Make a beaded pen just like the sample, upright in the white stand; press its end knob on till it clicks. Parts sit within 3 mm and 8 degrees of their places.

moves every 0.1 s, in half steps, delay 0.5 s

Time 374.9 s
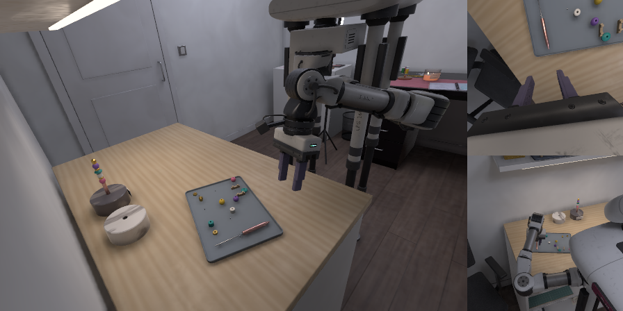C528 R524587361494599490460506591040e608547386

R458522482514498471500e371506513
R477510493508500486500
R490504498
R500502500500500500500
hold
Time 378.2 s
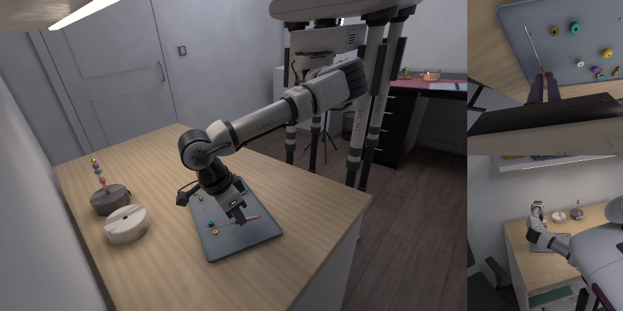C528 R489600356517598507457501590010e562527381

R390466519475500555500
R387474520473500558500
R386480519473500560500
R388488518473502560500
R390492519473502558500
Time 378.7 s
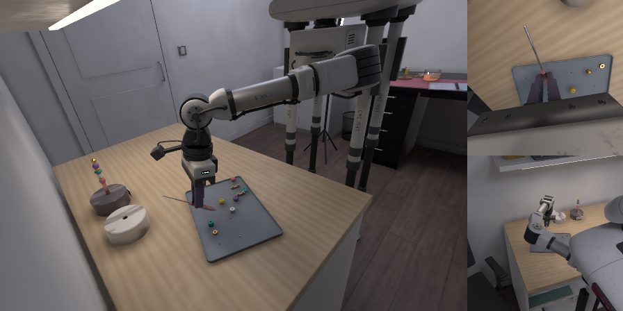C528 R465590360476596488457501590010e567523382

R405500519477502551500
R424502516481502540500
R458504508490500524500
R484502502495500511500
hold
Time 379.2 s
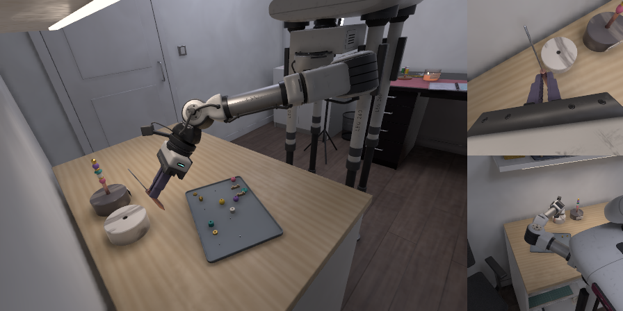C528 R436585364433567468457500590010e564529380

hold
hold
hold
R500502500
hold
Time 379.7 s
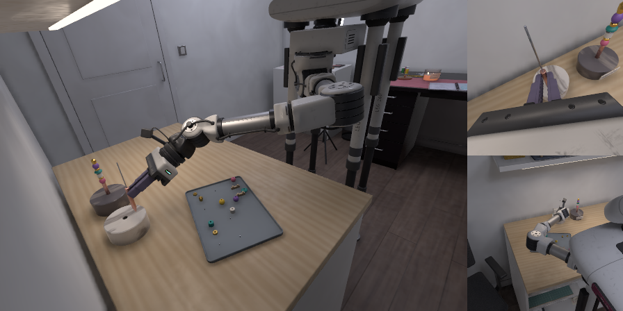C528 R426585366422550463457500590010e561542379

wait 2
R488502497
R474504494
R466504492
R468500493
R477500493
R484502496
R494512498
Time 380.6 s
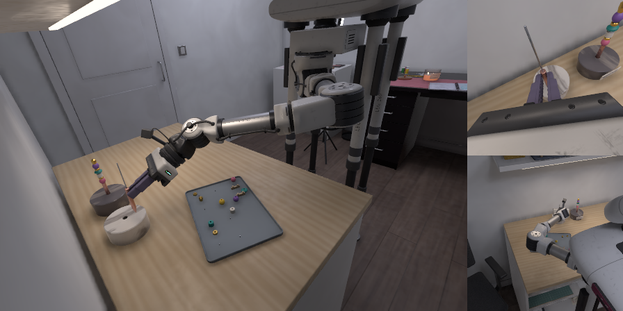C528 R425585366422550463457500590010e558542379

R497520501
R500526500
R500528500e496514500
R500530500
R500528500
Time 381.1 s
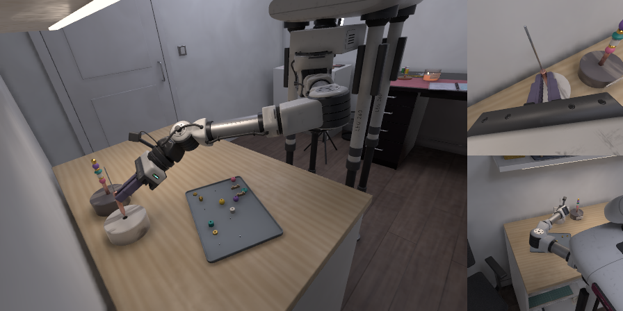C528 R418586364422550463457500590010e553544380

R500528500
R500524500
R500514500
hold
hold
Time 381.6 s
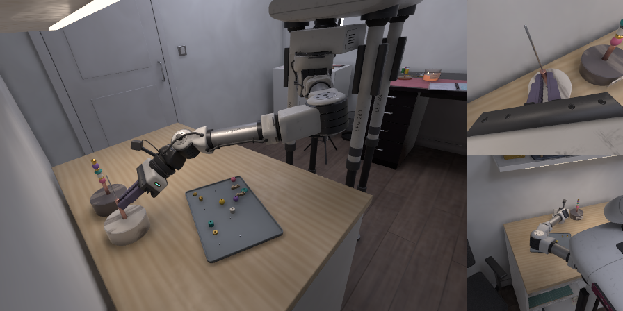C528 R418593364422550463457500590010e553548380

R500502500500500500520
hold
hold
hold
hold
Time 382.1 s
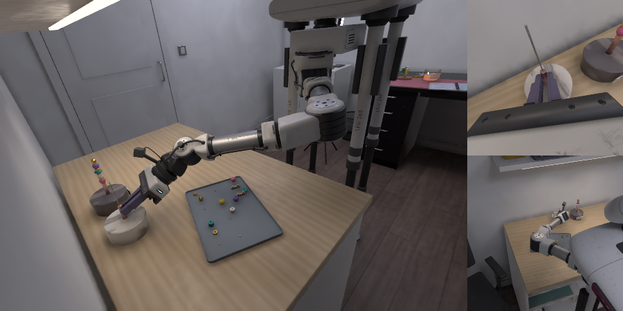C528 R418597364422550463457500590010e553551380

hold
hold
hold
hold
hold
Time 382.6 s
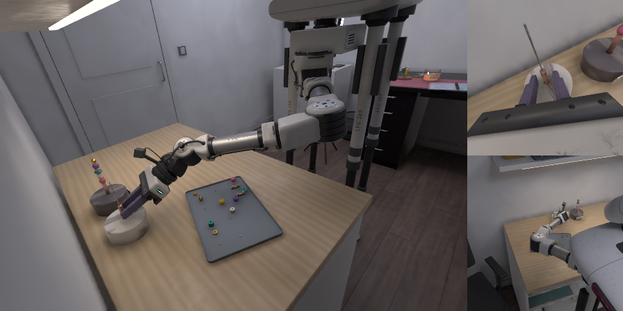C528 R418597364422550463457500590030e553551380

R500498500
hold
hold
hold
R522498509
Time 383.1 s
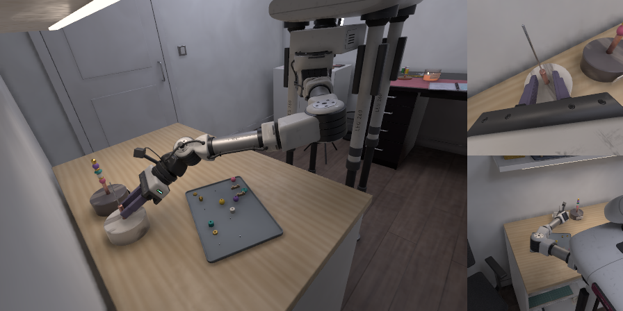C528 R418597364422550463457500590030e553551380

R543498520e542496492
R567496530501496498500
R577498539502492494500
R579502544506480490500e541492495
R578508546511468483500e516486498
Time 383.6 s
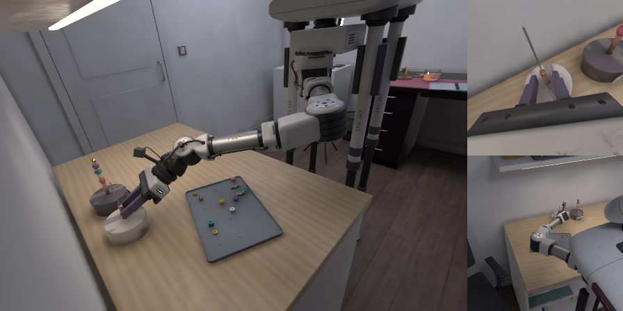C528 R420597365422550463457500590030e554551380

R578510548512460481500
R576510547515458480500
R574510546517456481500
R574510546519456482500
R575512549518458484500e478490501
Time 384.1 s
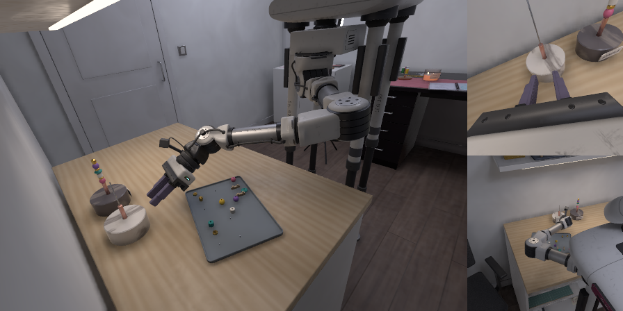C528 R438596375430556455446500584030e565550379

R575512549520458484497
R575510549521456487497
R575510549522456488500
R575512549522458490500
R575512549523458492500e498466499
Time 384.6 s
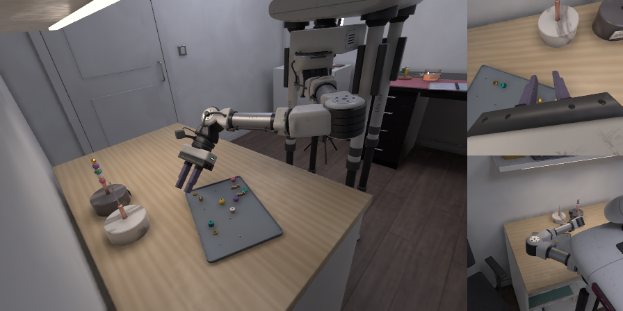C528 R458599387459573445419499559030e562549379

R577512550525458493500
R576508547524458495500
R563510542521464496500
R546508530516472498500
R525504517510484498500
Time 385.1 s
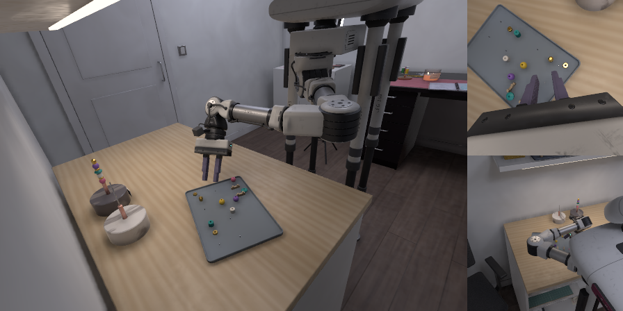C528 R477602400486586450403499526027e560549379

Re498386504
hold
hold
hold
hold
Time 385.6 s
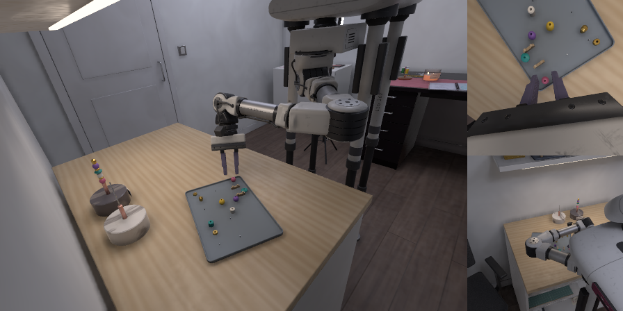C528 R491603409500593463400500498027e564552379

hold
R501516498
R499532497
R499536497
R500528500
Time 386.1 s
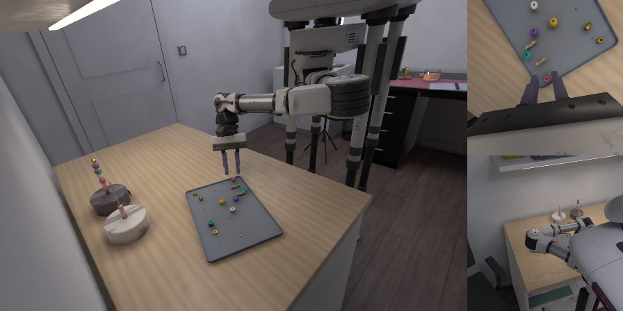C528 R491603409501593463400500498027e563537379

R502516501
hold
hold
R500500500500500500473
hold
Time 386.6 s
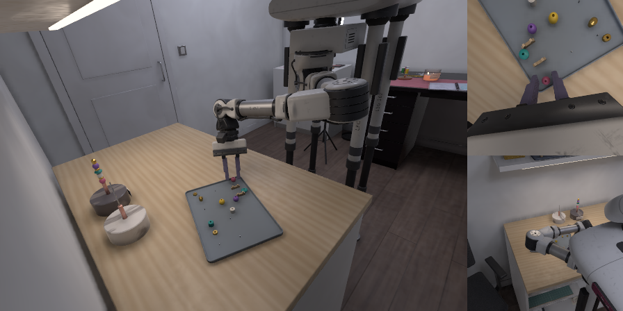C528 R491610409501593463400501498027e562540379

hold
hold
hold
hold
hold
hold
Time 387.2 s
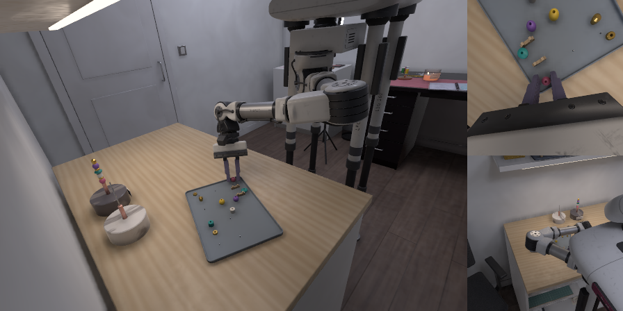C528 R491610409501593463400500498017e562540379

R496472498
R487444495500502500500
R467426482500508500500
R442426467500516500500
R423432457500520500500
R413440453499522502500
R412444450499522502500
R412444450499524502500
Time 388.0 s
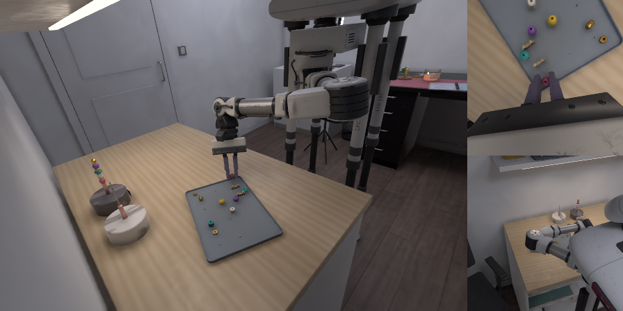C528 R489603408500593463400500500016e562536380

R411444449499524502500
R411444449499524502500
R411446449500524500500
R409448449497524501500
R405454447497524501500
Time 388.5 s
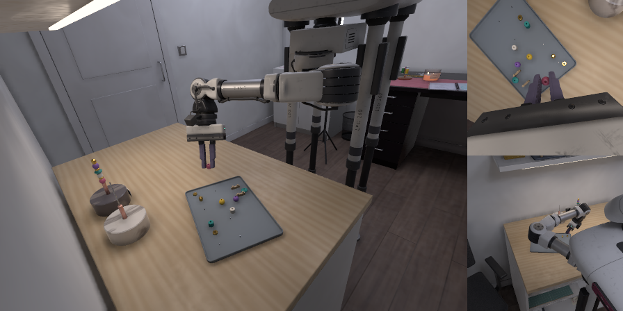C528 R469587396494593463402500518016e554529382

R404462445499524502500
R402474444499526502500
R404486445499526502500
R416496452497522501500
R437502463497516501500
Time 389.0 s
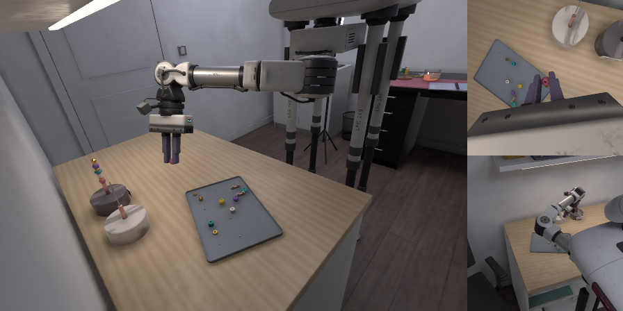C528 R446573383486593466408500538016e540525386

R465504481
hold
R497502497
hold
hold
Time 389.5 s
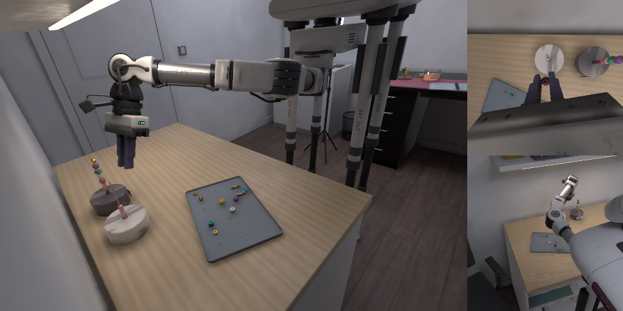C528 R423569369480593470417500556016e523527395

R491500485
R484498472
R484502472
R488504482499502502500
R493510491
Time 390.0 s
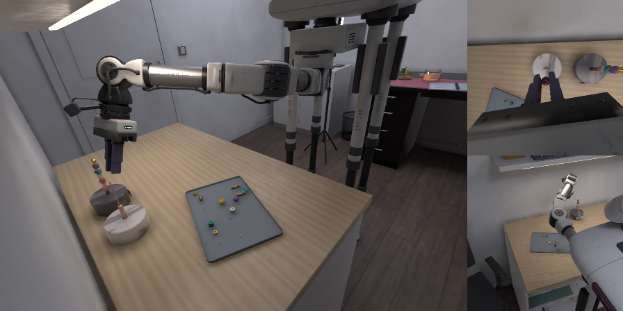C528 R420569367479593469419500558016e521527396

R497514497
R500518500
R500516500
R500522500
R500530500
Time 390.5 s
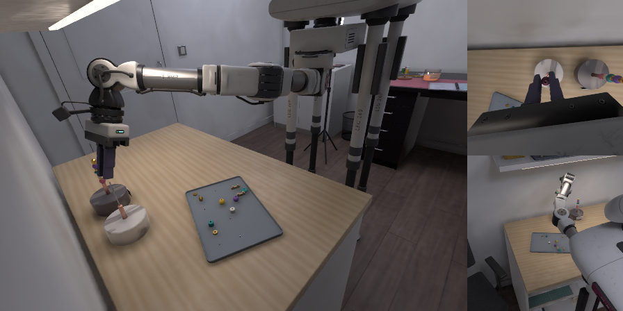C528 R417570362478593470419500559016e517528398

R502540501
R502548501
R502552501
R500552500
R500544500
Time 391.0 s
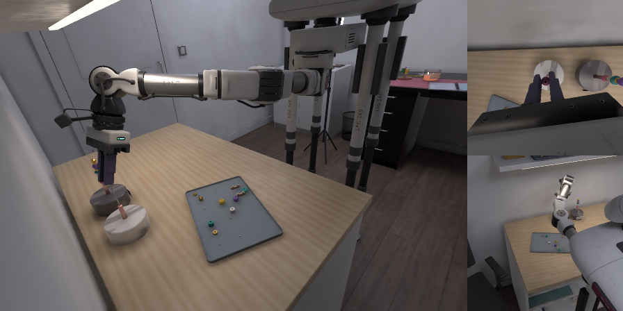C528 R417575362478593470419500559016e518531397

R500536500
R500518500
hold
R500500500
hold
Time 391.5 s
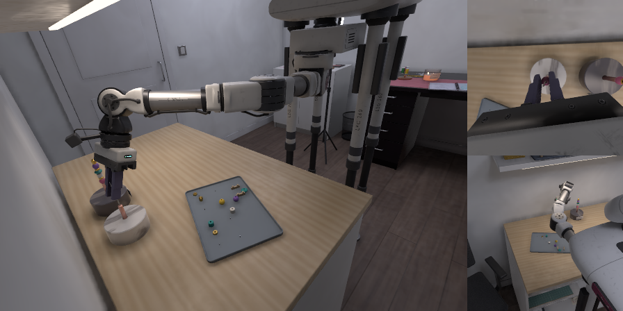C528 R417587362478593470419500559016e519537395

R500500500500500500517
hold
hold
hold
hold
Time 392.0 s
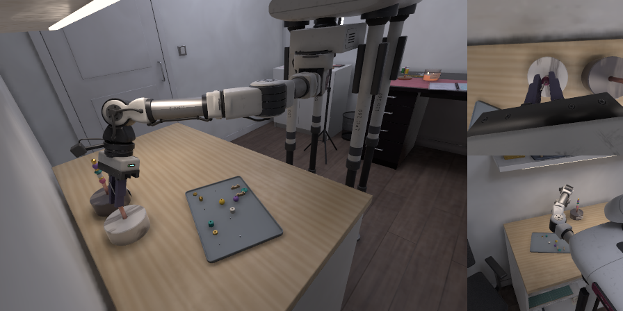C528 R417591362478593470419500559016e519538395

hold
hold
hold
R510488513
R521478526e524492484
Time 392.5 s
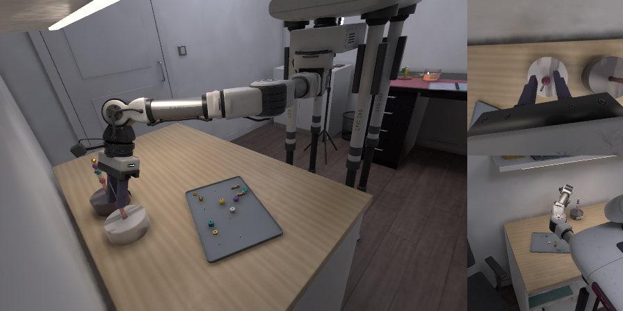C528 R417591362478593470419500559033e519538395

R541470532500498500500
R560476527
R576496506500496500500
R587520484498494499497
R593536470498494499500
R594538468500494500500
R594536468500494500500
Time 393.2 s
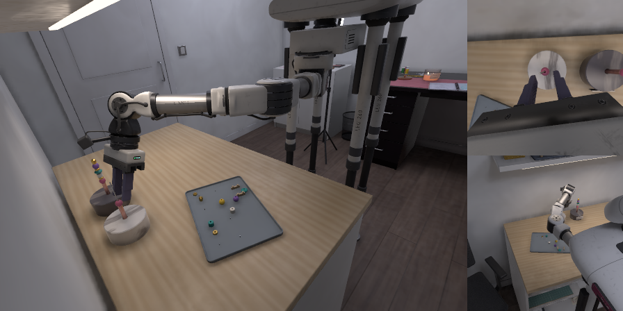C528 R425585368478592469419500558033e528535390

R591534469500494500500
R591534469498494499500
R592534467498494499500
R591534469500496500500
R586532471500496500500
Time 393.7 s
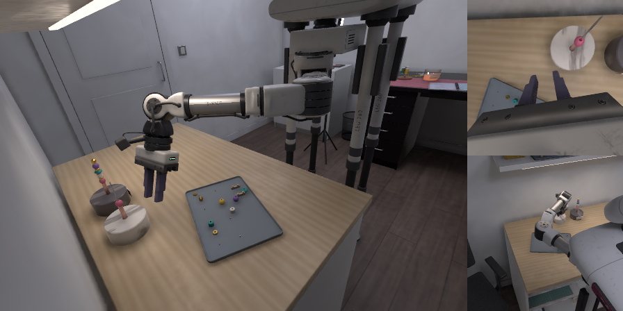C528 R446591363478592467416500554030e551537381

R568526478500496500500
R546516484498496499500
R523508492
R508504497
hold
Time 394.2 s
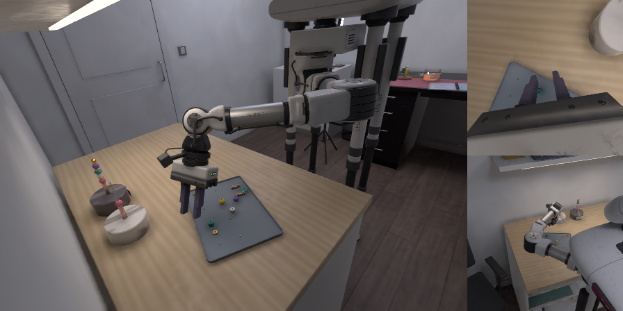C528 R469600355479591465414500550030e573541379

hold
R500518500
R502536501
R502544501
R500534500
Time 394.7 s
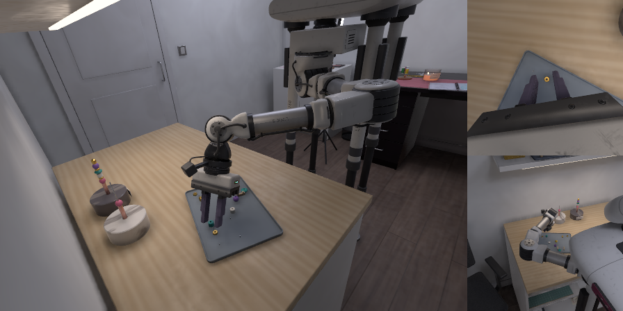C528 R478603353480591463413500549030e579541379

R500518500
R500506500
hold
R500500500500500500470
hold
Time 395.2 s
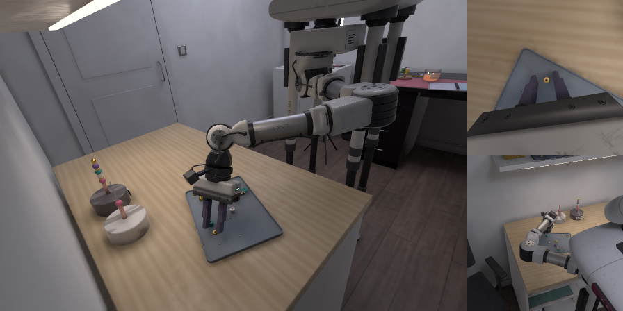C528 R478609353480591463413501548030e578545379

hold
hold
hold
hold
hold
hold
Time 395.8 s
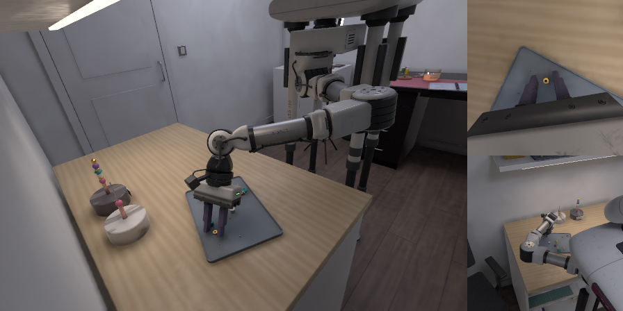C528 R478611353480591463413501548018e578546379

R497476501
R492452503
R474430506500504500500
R454422511500508500500
R435424516500510500500
R424432520500512500500
R419436522500512500500
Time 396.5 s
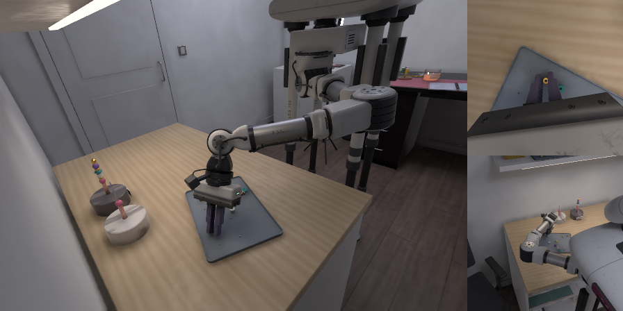C528 R477606353480591463413501548012e578543379

R417436522499512502500
R417438522499512502500
R417440522499512502500
R415444523499514502500
R411450526500514500500
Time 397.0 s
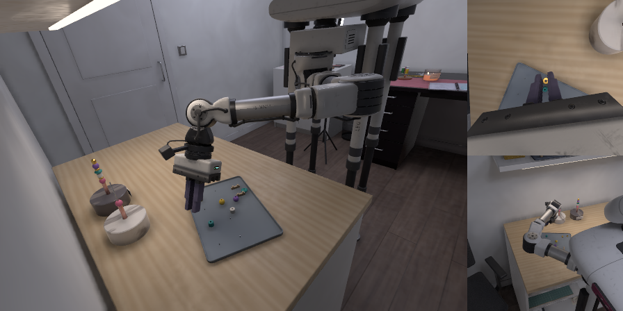C528 R463590356478591465417501555012e564535380

R407462526500514500500
R405474525499514502500
R421488519499512502500
R442496515499510502500
R468500508
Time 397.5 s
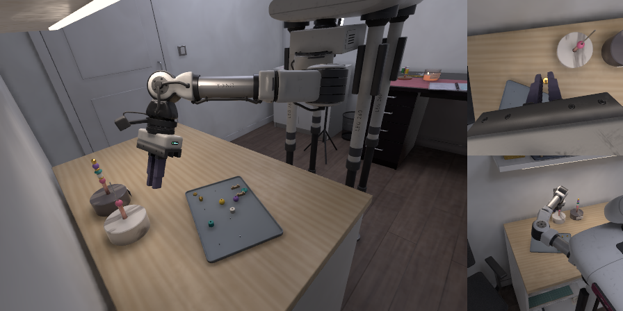C528 R441574361473591468424500564012e544529384

hold
hold
R501502498
hold
hold
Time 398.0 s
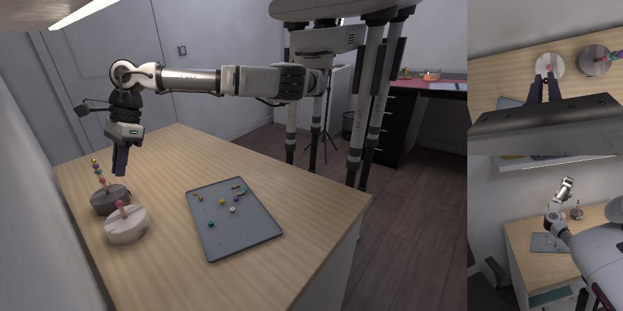C528 R421570367470591471431500572012e527529392

hold
hold
hold
R488500486
R477500477
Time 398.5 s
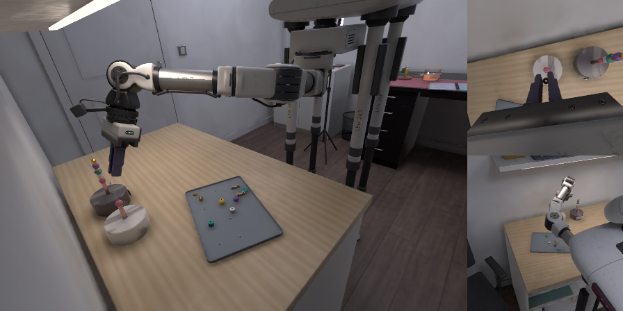C528 R421570366470591471431500572012e527529392

R477502477
R486502486
R495504491
R499508497
R498512499
R500512500
R500516500
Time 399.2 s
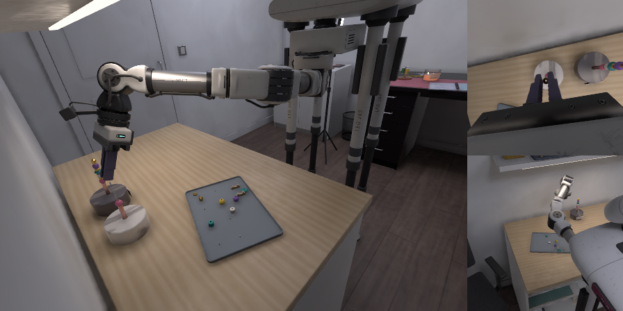C528 R417571362470591471431500572012e523530394

R500524500
R500532500
R502538501
R502540501
R500540500
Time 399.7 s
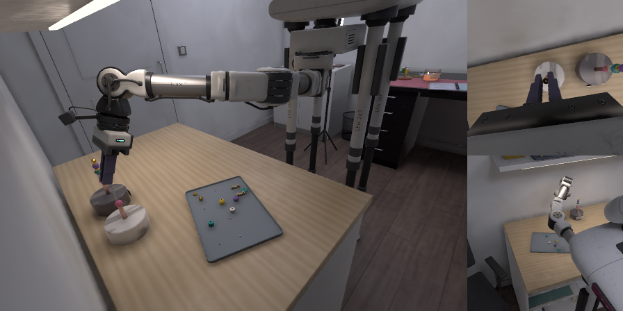C528 R417574362470591471431500572012e523531394

R500534500
R500528500
R500514500
hold
hold
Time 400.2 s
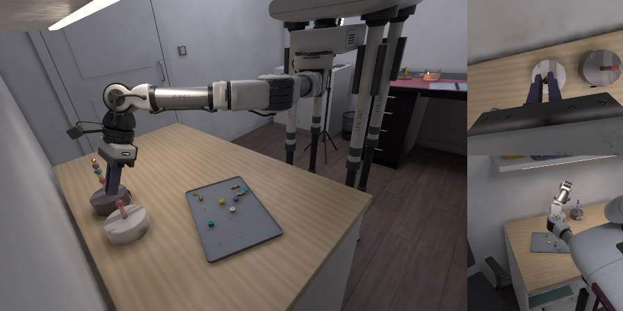C528 R417583362470591471431500572012e523535393

hold
hold
hold
R499498502
hold
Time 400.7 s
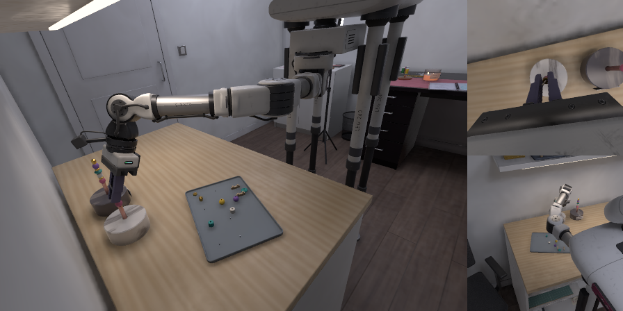C528 R417587362470591471431500572012e524537392

hold
hold
hold
R500500500500500500521
hold
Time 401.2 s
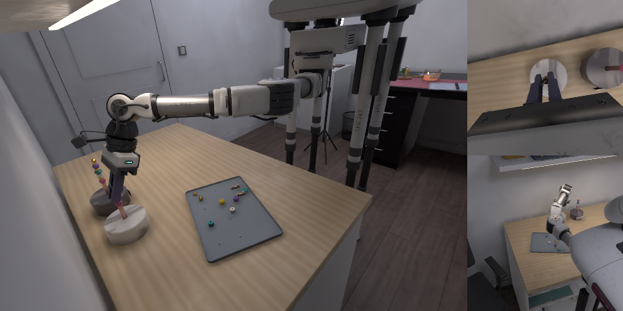C528 R417586362470591471431500572012e524537392

hold
hold
hold
hold
hold
hold
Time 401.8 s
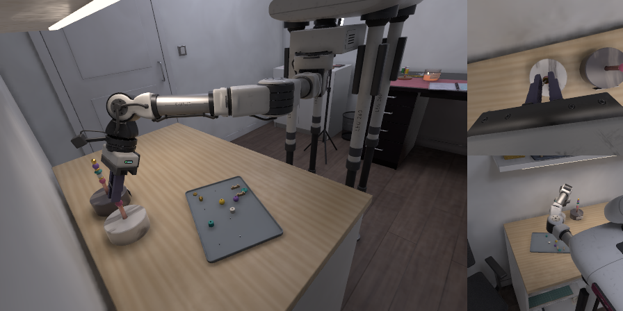C528 R417586362470591471431500572033e524537392

R517498516
R538498529
R564502533501498498500
R582510528
R597522517501496498500e588508461
R604528507501494498500
R606532501
